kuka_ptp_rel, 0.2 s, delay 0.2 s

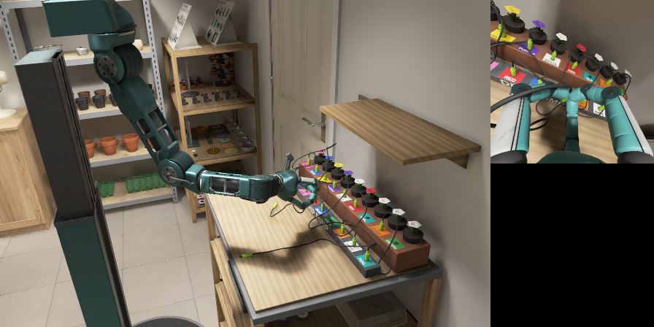R joints 35 18 72 72 -77 22, 617 -164 162, 91 -2 -42, -4 -100 -4, 1, tips 0 -14 137, 2 1 137, -9 5 136. Torso joints 821. Base. Camera 115 -1185 808, 23 87 -43, 96 -28 -5

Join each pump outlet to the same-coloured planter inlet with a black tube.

PTP_REL {A1 -1.73, A2 2.32, A3 4.85, A4 -6.32, A5 -8.41, A6 16.93}
GRIP(0.7)
SET_index({index_x -0.5, index_y 0.0, index_z -1.0})
SET_middle({middle_x 0.5, middle_y -0.5, middle_z -1.0})
